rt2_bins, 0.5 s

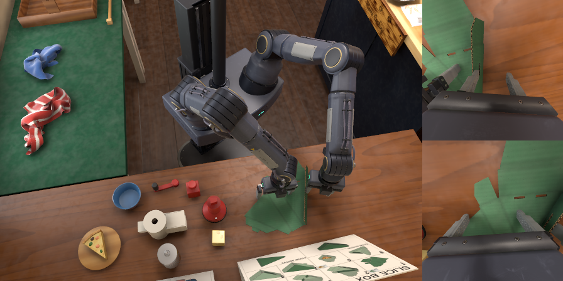R 464 -126 15, -1 -1 -100, 48 88 -2, 109. L 560 -8 50, 0 0 -100, 74 68 0, 62. Base. Camera 669 -532 1116, -42 28 -86, 60 80 -3

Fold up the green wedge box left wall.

0 128 128 128 128 128 128 0 129 129 127 128 129 127 132 128 128 128
